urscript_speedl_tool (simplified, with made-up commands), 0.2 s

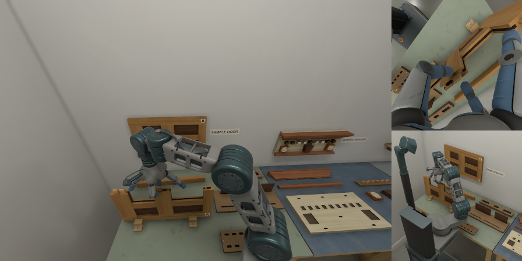R -166 511 359, 0 100 2, -5 -2 100, 30, tips 0 -24 157, 112 0 148, 0 25 157, -113 0 148. Base. Camera 782, 0 52 86, 100 0 0

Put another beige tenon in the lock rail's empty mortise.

speedl(in_tool([0.000, 0.008, -0.057, 0.03, 0.00, 0.00]), a=5)
rq_move(207)
set_thumb([0.000, -0.003, 0.005])
set_index([0.027, 0.000, -0.024])
set_middle([0.000, 0.000, 0.000])
set_ring([-0.028, 0.000, -0.020])
set_base([0.000, 0.000, 0.00])
